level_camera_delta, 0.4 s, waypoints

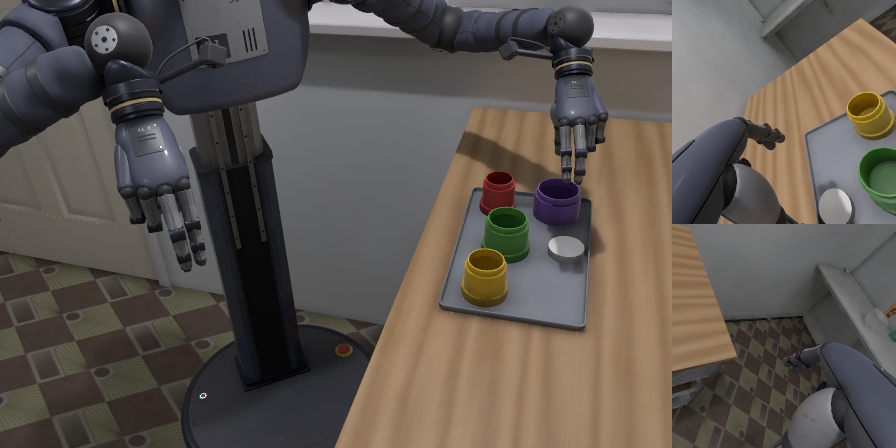R -219 469 657, 0 100 0, 34 0 -94, 96, tips 15 -12 123, 23 106 124, 6 106 125, -10 40 66, -21 39 60. L 330 611 977, 1 99 -16, 10 16 98, 96, tips 15 12 123, 23 -106 124, 6 -106 125, -10 -40 66, -21 -39 60. Base. Camera 792, -5 59 81, 100 8 0

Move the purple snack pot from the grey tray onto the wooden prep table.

R508507505505503494500t500500500i499500500m499500500r500500500l500500501 L528550600519510500500t500500500i499500500m500500500r500500500l500500500 B500500500
